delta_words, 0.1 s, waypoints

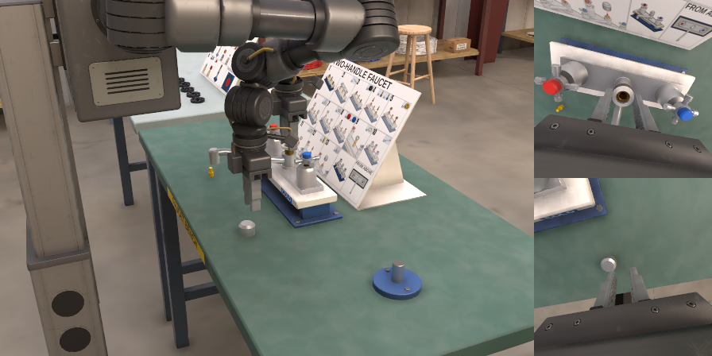R -44 553 1085, 0 100 0, 37 0 -93, 24. L 40 510 1310, 0 100 0, 36 0 -93, 35. Base. Camera 1505, -1 42 91, 100 2 0

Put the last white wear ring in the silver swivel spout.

R right 0 tipaway 0 L down 2 tipaway 0 close 35 B501500500
